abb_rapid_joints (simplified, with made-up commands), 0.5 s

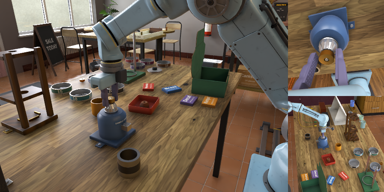R joints -40 38 -48 90 9 78 142, 589 91 131, 0 0 -100, 3 -100 0, 36. Torso joints 410. Camera 181 581 401, 48 -79 -39, -86 -51 -1
MoveAbsJ [-40.1,38.0,-48.4,90.1,8.5,77.7,141.5], v10, fine, tool0;
g_MoveTo 36.4;
Set_torso [409.8];

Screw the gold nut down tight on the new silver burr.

MoveAbsJ [-29.0,35.1,-29.5,86.0,-2.2,75.5,90.5], v200, fine, tool0;
